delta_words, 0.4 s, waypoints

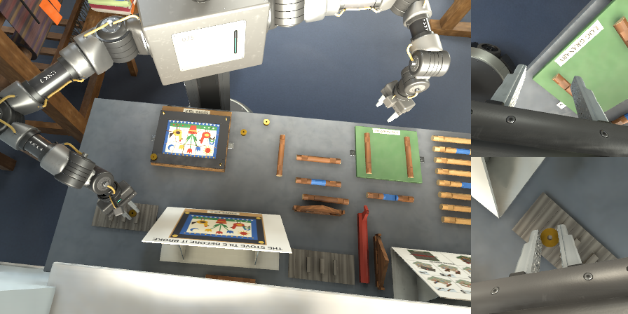R -346 1085 202, 25 92 -30, -67 -5 -74, 24. L 575 1057 583, 0 100 0, 43 0 -90, 63. Base. Camera 1179, 1 94 35, 100 -1 0

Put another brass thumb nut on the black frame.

R right 127 down 2 away 90 tipaway 2 cw 2 close 10 L right 0 B500500500
